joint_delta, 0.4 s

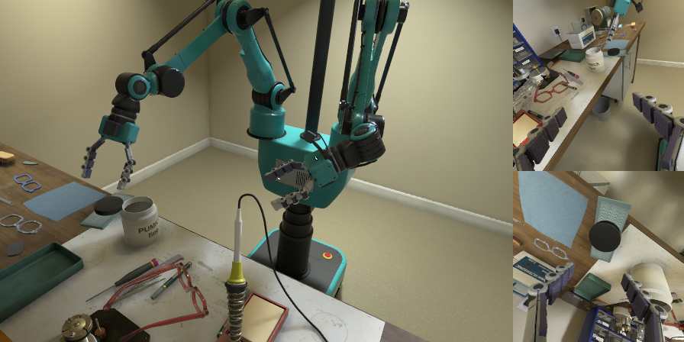R joints 9 36 119 5 60 149, 750 -267 113, 51 0 -86, -31 93 -18, 89. L joints 18 26 145 59 75 99, 583 135 133, 51 -70 -50, -81 -58 0, 116. Torso joints 164. Camera 1184 438 547, -77 -44 -47, -51 86 4

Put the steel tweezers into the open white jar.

R422527410416473151500
